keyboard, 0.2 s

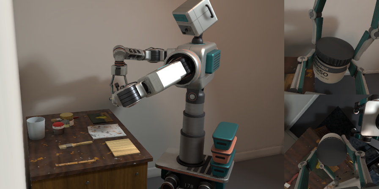R -142 535 2019, 0 100 0, 99 1 -17, 85. L -143 585 2022, -10 29 95, 99 0 11, 87. Camera 1547, 1 26 96, 100 -2 0

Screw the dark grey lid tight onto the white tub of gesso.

R> w1 e17 x10 L> x10
